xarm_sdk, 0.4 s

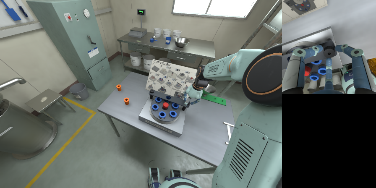R 472 -86 166, 1 1 -100, -94 -34 -1, 40, tips 0 -28 146, 24 14 146, -24 14 146. Base. Camera 52 216 706, 66 5 -75, 7 -100 0
arm.set_servo_cartesian([472.3, -86.2, 165.9, -179.5, 0.3, -70.1])
arm.set_gripper_position(238)
arm.move_thumb(0.0, -27.9, 146.2)
arm.move_index(24.2, 13.8, 146.2)
arm.move_middle(-24.3, 13.7, 146.5)
base.move(0.0, 0.0, 0.0)

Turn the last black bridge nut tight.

arm.set_servo_cartesian([472.5, -86.5, 166.5, -179.4, -0.5, -18.8])
arm.move_thumb(0.0, -27.3, 146.1)
arm.move_index(23.6, 13.7, 146.0)
arm.move_middle(-23.9, 13.0, 146.4)
